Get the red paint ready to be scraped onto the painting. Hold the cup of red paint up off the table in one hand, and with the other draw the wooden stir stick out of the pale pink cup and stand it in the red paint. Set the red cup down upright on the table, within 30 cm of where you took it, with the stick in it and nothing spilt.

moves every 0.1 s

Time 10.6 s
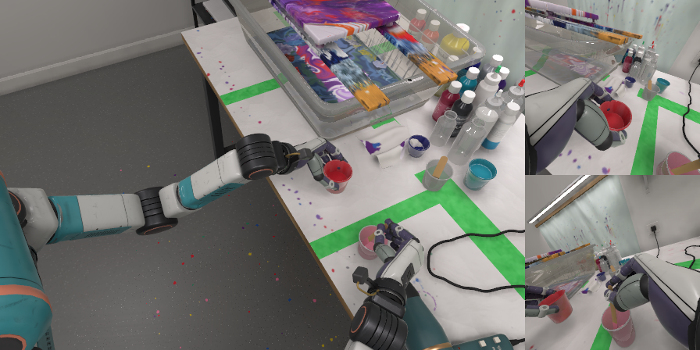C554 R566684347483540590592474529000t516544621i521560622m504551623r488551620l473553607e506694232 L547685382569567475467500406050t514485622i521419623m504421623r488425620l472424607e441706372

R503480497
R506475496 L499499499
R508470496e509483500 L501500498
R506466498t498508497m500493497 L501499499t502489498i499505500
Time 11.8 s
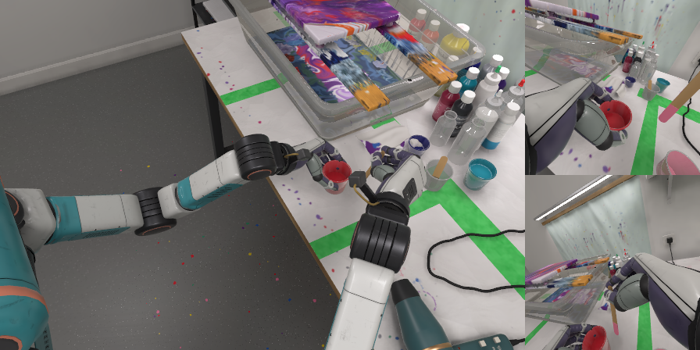C554 R559650368480549585591477534000t516543621i521560622m503551623r488551620l473553607e515673251 L546685381569567475466500406050t516485622i520419623m504421623r488425620l472424607e441706371

R481500540496500499500e497490532
R483500535496500500500
R487499525 L499499500
R492500515499500500500
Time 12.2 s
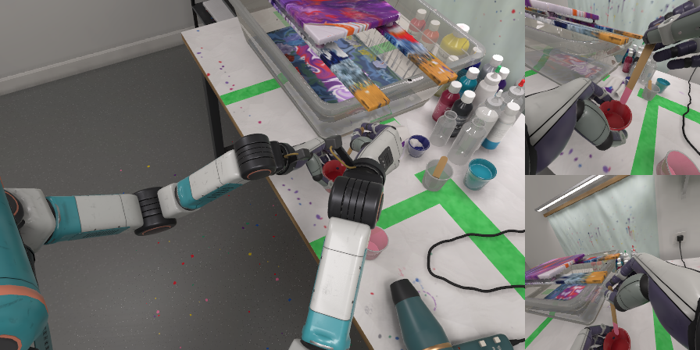C554 R553651381480552583591479535000t516543621i521560622m503551623r488551620l473553607e514669264 L546685381569567475466500406050t516485622i520419623m504421623r488425620l472424607e441706371

R496500507
hold
Rt497509496i500497499m501493496
hold
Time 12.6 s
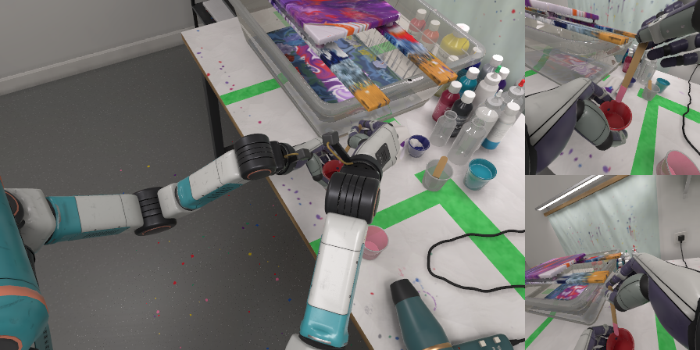C554 R552651383480553583591479535000t515543621i521560622m503551623r488551620l473553607e513669266 L546685381569567475466500406050t516485622i520419623m504421623r488425620l472424607e440706371

hold
hold
R500499499
R501499499 Lt499489498i501505500m500507498
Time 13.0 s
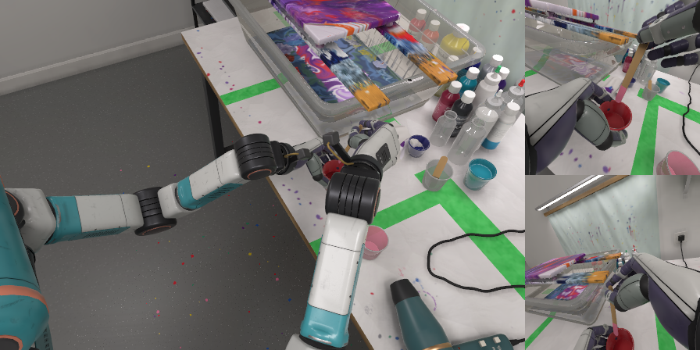C554 R553651383480553583591479536000t515543621i521560622m503551623r488551620l473553607e513669265 L546685382569567475466500406050t516485622i520419623m504421623r488425620l472424607e441706371

R500499499
L500499500
hold
L499499500
